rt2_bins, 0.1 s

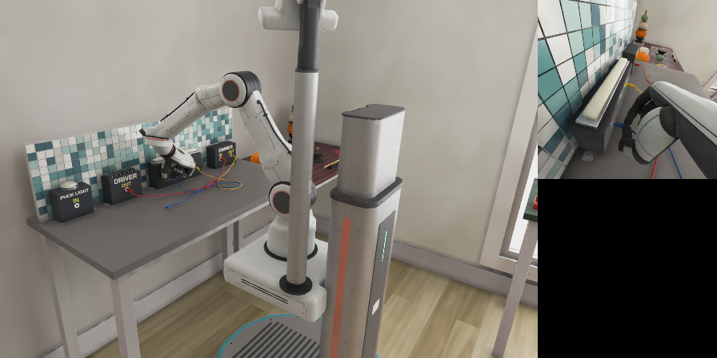R 719 -85 41, 40 -3 -92, -8 -100 0, 0, tips 24 53 155, 27 76 158, 9 63 91, -14 61 81, -31 59 74. Base. Camera -514 909 615, 55 -76 -35, -80 -60 2

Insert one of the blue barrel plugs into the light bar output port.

0 131 129 128 128 128 128 255 128 128 128 128 128 128 129 128 127 128 128 128 127 128 127 128 128 128
